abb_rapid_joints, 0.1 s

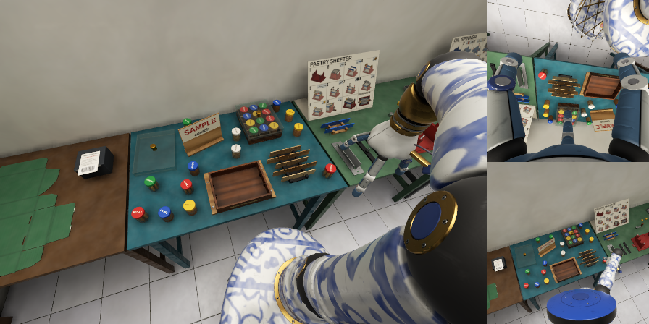R joints 30 -10 3 118 1 73 -117, 324 -135 364, 0 0 -100, 1 100 0, 142, tips 0 -82 147, 71 41 147, -71 41 147. Torso joints 580. Base. Camera 13 156 794, 58 5 -81, 8 -100 0
MoveAbsJ [30.4,-10.1,2.9,117.6,0.5,72.5,-117.3], vmax, fine, tool0;
g_MoveTo 142.1;
Set_thumb [0.0,-81.8,146.7];
Set_index [70.7,40.8,146.7];
Set_middle [-70.7,40.8,146.8];
Set_torso [579.9];
Set_base [0.0,0.0,0.0];

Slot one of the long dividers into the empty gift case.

MoveAbsJ [29.2,-10.9,5.9,118.5,1.2,72.4,-108.1], vmax, fine, tool0;
g_MoveTo 129.2;
Set_thumb [0.0,-71.0,146.7];
Set_index [61.4,35.1,146.8];
Set_middle [-61.4,35.1,146.8];
